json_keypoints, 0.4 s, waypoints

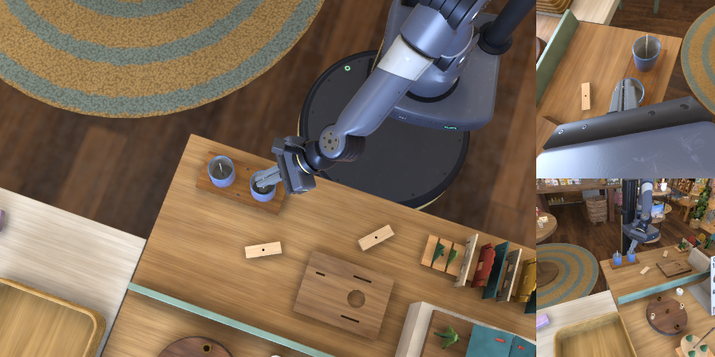R 437 -328 107, 29 -64 -71, -90 -43 2, 1. Base. Camera 739 -252 1374, -24 -5 -97, -20 98 0
{"arm": {"points": [401.9, -251.5, 192.8, 446.4, -323.4, 107.0, 427.2, -332.6, 107.4]}, "base": [0.0, 0.0, 0.000]}

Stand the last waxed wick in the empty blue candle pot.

{"arm": {"points": [402.4, -251.0, 187.6, 446.6, -323.0, 101.8, 428.3, -331.8, 102.1]}, "base": [-0.1, 0.1, 0.000]}
